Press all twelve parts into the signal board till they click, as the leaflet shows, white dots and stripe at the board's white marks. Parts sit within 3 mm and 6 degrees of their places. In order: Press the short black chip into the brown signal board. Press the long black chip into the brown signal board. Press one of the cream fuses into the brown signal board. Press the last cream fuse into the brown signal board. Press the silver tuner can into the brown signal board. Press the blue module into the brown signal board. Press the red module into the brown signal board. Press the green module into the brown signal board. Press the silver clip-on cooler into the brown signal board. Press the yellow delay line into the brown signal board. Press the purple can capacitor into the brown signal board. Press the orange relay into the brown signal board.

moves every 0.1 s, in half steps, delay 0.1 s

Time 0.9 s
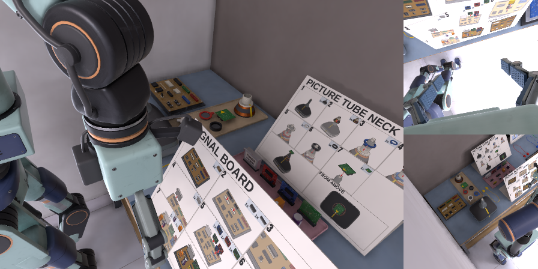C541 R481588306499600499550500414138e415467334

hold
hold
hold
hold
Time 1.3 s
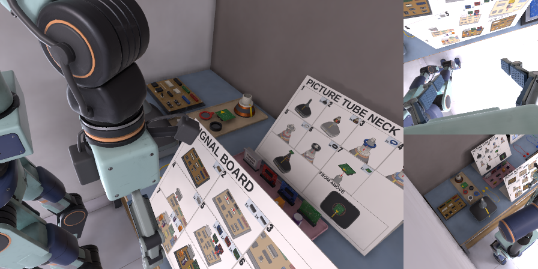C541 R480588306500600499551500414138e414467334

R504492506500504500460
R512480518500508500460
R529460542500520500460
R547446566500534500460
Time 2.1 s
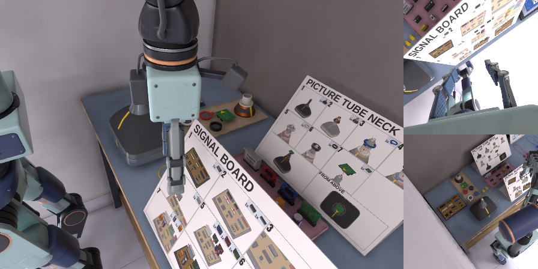C541 R498576331500600499507499400060e421465345

R576500608502556501460e557520520
R576502608501556498500e558524523
R577506610501558498500
R576512608501558498500
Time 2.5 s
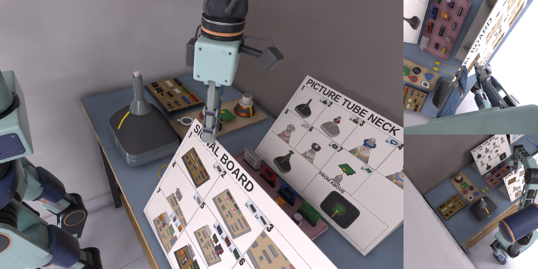C541 R514577355499600499465499406020e434471351

R576530608503558499500
R574550607503556499500
R572566602500554500500
R567574596500552500500
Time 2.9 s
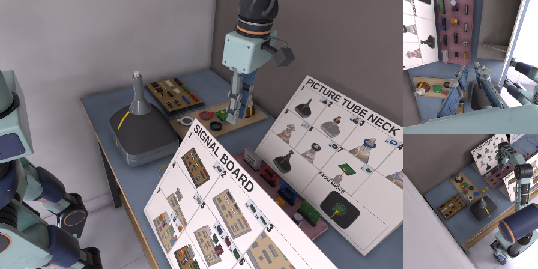C541 R530586378499600500430499429020e452483362

R552580575501540498500
R535580546501526496500e542554525
R519580523501514496500e530544510
R508578507501506496500e523534503
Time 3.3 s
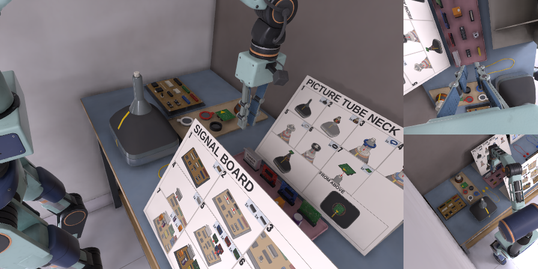C541 R539603390499600500416499446020e462496370

R501580498e522532500
R499580497e522534500
R500580500e523538503
R500578500e523540503
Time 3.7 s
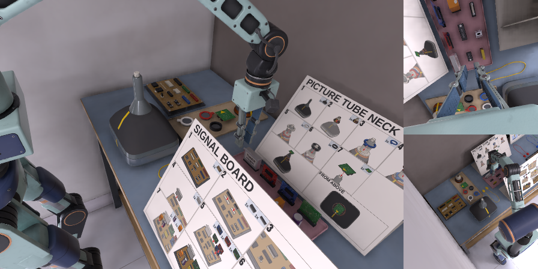C541 R539621390500600500415500447020e467504371

R500580500e523544503
R500576500
R500568500
R500556500
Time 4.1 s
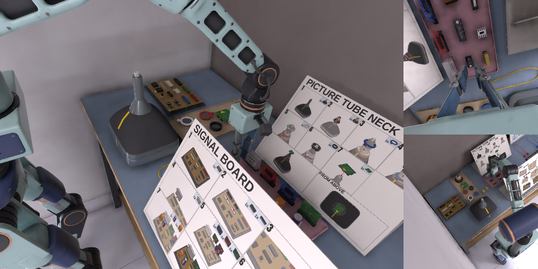C541 R539639390500600500416500446020e472514371

R500536500
R500518500
hold
R500502500
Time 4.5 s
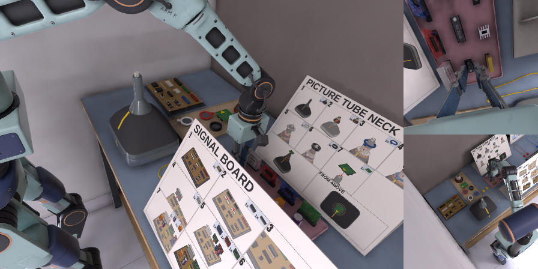C541 R539642390500600500416500446020e473517372

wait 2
R502502501498500499500
R504504501496500499500
R504508501
R503510499499500497500
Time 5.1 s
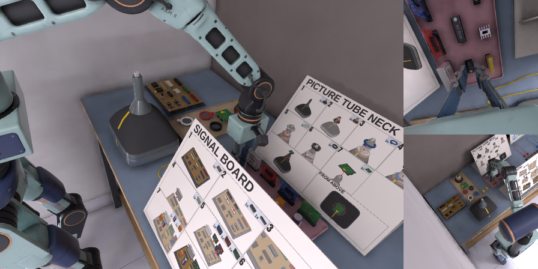C541 R539643390501600499416500446020e473518373

R503510499
R500508500
hold
R500504500
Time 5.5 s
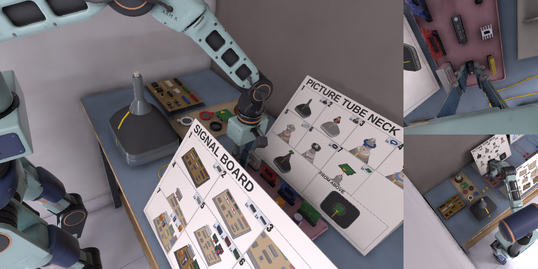C541 R540645390502600498416501446020e473519374

R500502500500500500487
hold
hold
hold
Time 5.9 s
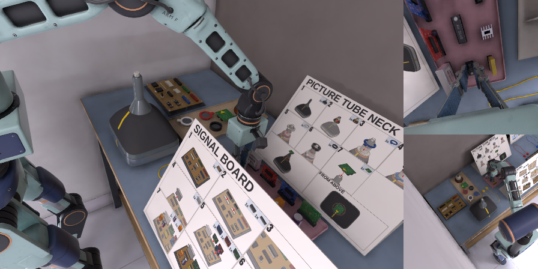C541 R540645390502600498416501446015e473519374

hold
R500496500
R500494500
R500492500
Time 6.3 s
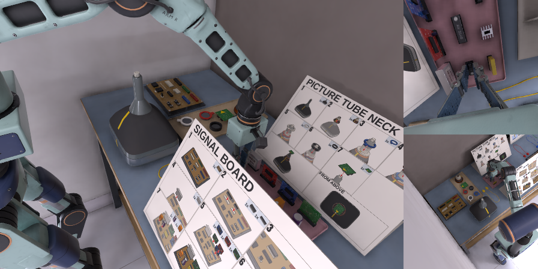C541 R540645390502600498416501446014e473519374

R500490500
R500482500
R500478500
R500484500
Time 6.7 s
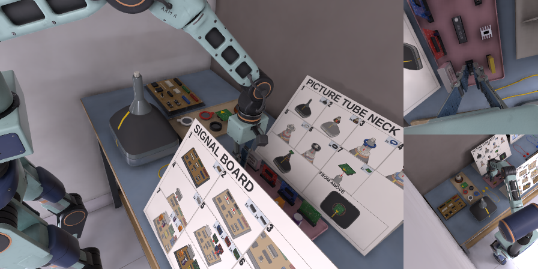C541 R540642390502600498416501446014e472516373

hold
hold
R495492507
R489478522
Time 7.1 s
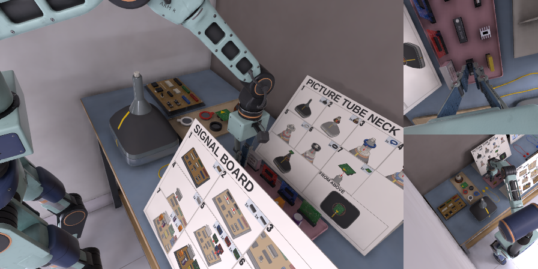C541 R539640391502600498416501446014e472515374

R476460551
R460450579499500502500
R448460604e471458551
R441480616e475474559
